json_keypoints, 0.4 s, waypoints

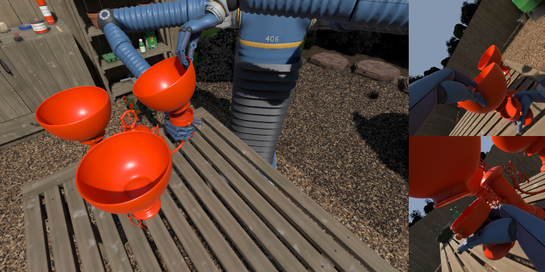R 584 -281 155, 42 91 0, 91 -42 1, 22, tips 22 9 147, 23 51 141, 6 43 138, -11 57 137. L 515 -291 360, 38 -12 -92, -61 72 -34, 0, tips 15 -37 144, 22 -51 143, 4 -50 142, -11 -58 137. Camera 1111 -133 651, -70 -14 -70, -17 99 -3
{"right": {"points": [533.8, -390.1, 155.6, 564.5, -272.2, 155.2, 603.1, -289.8, 155.8], "thumb": [21.9, 9.2, 146.6], "index": [22.8, 50.7, 141.2], "middle": [5.7, 42.7, 138.2], "ring": [-11.0, 57.1, 136.7]}, "left": {"points": [470.1, -276.9, 470.1, 509.2, -284.0, 356.5, 521.4, -298.3, 363.3], "thumb": [14.9, -36.9, 144.3], "index": [22.5, -50.6, 142.9], "middle": [4.0, -49.7, 142.3], "ring": [-10.9, -58.1, 137.5]}}

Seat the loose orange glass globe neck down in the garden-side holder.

{"right": {"points": [534.3, -390.0, 154.9, 571.3, -275.1, 155.2, 596.4, -286.4, 155.2], "thumb": [23.7, 22.6, 147.3], "index": [20.5, 37.9, 136.4], "middle": [5.7, 42.6, 138.1], "ring": [-11.9, 56.0, 136.5]}, "left": {"points": [468.9, -275.9, 470.1, 509.0, -283.8, 356.8, 521.0, -298.1, 363.8], "thumb": [21.6, -83.4, 130.3], "index": [17.5, -24.6, 128.9], "middle": [5.0, -34.7, 133.3], "ring": [-10.5, -51.8, 134.8]}}
